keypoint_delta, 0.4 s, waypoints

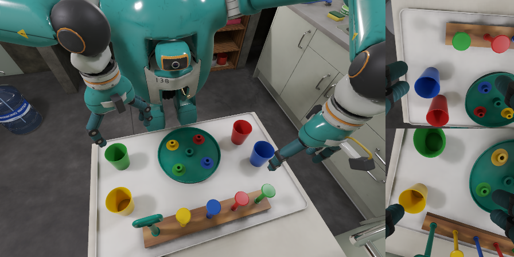R -147 365 268, 0 100 1, 77 0 64, 91, tips 0 -57 146, 12 51 147, -12 51 147. L 246 366 196, 0 100 0, -96 0 -29, 91, tips 0 57 146, 12 -51 147, -12 -51 147. Base. Camera 628, 3 80 60, 100 -4 0

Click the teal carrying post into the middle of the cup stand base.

R514504462540499501461499496t500513500i500481500m500481500 L496524494519501505480501493t500488500i500511500m500511500 B500500500
